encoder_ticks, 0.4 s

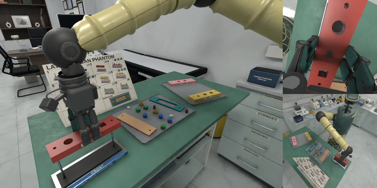R joints 119 4 63 87 -58 -70 -5, 722 192 150, 0 0 -100, 97 -26 1, 56. Torso joints 627. Camera 404 385 431, 48 -75 -44, -85 -53 -2
3400,2093,2759,3037,1387,1254,1989,56,627

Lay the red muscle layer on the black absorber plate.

3394,2088,2752,3033,1382,1264,1988,44,627
